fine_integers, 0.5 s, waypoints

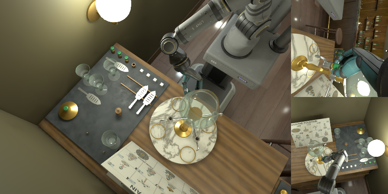R 435 -40 271, 57 34 -75, -50 86 1, 15, tips 12 22 105, 20 50 105, 5 49 105. Base. Camera 779 0 1044, -27 -21 -94, -60 80 0
43455,-3977,27129,-6300,23491,2474,1472,1219,2225,10468,2010,5019,10498,504,4895,10500,0,0,0

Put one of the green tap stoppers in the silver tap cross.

43542,-4098,26830,-6297,23490,2462,2654,1247,1577,10481,2024,5766,10515,504,5764,10531,0,-14,-1
